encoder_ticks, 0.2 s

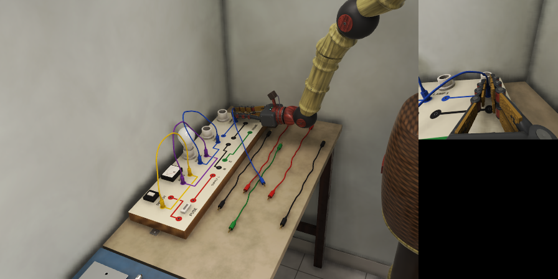R joints 26 52 73 37 156 63 7, 760 -239 73, 98 -7 -18, -7 -100 1, 9. Torso joints 395. Base. Camera 145 1004 878, 43 -71 -55, -88 -46 -9
2341,2636,2877,2468,3820,2763,2128,9,395,0,0,2048

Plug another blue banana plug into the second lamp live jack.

2341,2661,2870,2460,3819,2752,2131,7,394,0,0,2048
